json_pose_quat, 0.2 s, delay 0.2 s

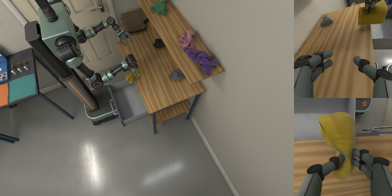R 452 -243 903, 3 15 -99, -4 99 15, 10, tips 0 -3 143, 12 24 146, -12 23 146. L 509 80 960, 35 -74 -57, -92 -17 -34, 44, tips 0 31 145, 12 -30 147, -12 -30 146. Base. Camera 320 -1109 2148, 11 43 -90, 93 -36 -6
{"right": {"position": [0.452, -0.243, 0.903], "rotation": [0.015, -0.020, 0.997, 0.076], "gripper": 0.010, "thumb": [0.000, -0.003, 0.143], "index": [0.012, 0.024, 0.146], "middle": [-0.012, 0.023, 0.146]}, "left": {"position": [0.509, 0.080, 0.960], "rotation": [0.159, 0.629, -0.625, 0.433], "gripper": 0.044, "thumb": [0.000, 0.031, 0.145], "index": [0.012, -0.030, 0.147], "middle": [-0.012, -0.030, 0.146]}, "base": [0.000, 0.000, 0.000]}

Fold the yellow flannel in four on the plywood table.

{"right": {"position": [0.399, -0.255, 0.906], "rotation": [0.029, -0.017, 0.988, 0.150], "gripper": 0.000, "thumb": [0.000, 0.013, 0.134], "index": [0.012, 0.007, 0.141], "middle": [-0.012, 0.007, 0.141]}, "left": {"position": [0.509, 0.079, 0.960], "rotation": [0.159, 0.629, -0.626, 0.433], "middle": [-0.012, -0.031, 0.146]}}
